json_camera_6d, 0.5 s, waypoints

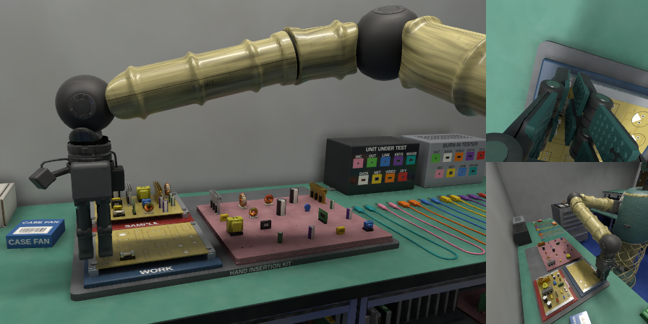R -242 137 653, -3 97 23, -35 -22 91, 8. Camera 359, 3 -97 -23
{"arm": {"position": [-0.242, 0.137, 0.653], "rotation": [-0.936, 0.054, -0.349, -0.352, -0.222, 0.909], "gripper": 0.008}}

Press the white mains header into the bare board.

{"arm": {"position": [-0.242, 0.144, 0.655], "rotation": [-0.935, 0.053, -0.350, -0.352, -0.223, 0.909], "gripper": 0.000}}
